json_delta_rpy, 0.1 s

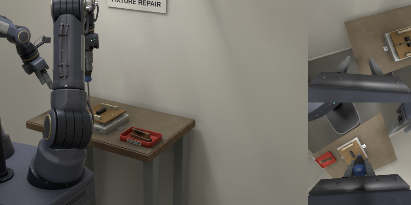R 471 55 217, 0 0 -100, 40 92 0, 29. L 461 245 119, 39 -16 -91, -37 -93 0, 58. Base. Camera -914 -1062 769, 80 48 -37, 52 -86 0

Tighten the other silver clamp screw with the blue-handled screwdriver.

{"right": {"position": {"x": -0.3, "y": -0.5, "z": -0.2}, "rotation": {"roll": 0.0, "pitch": 0.0, "yaw": 11.9}, "grip": 0.00}}
